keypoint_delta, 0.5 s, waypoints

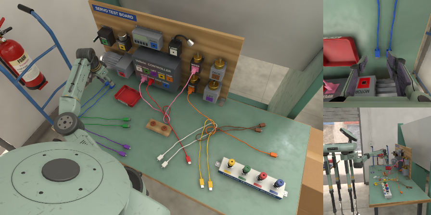R -369 941 836, 14 97 18, -81 1 59, 52. Base. Camera 1008, -5 83 56, 100 6 0

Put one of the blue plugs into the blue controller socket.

R501544499481500514517499489 B500500500
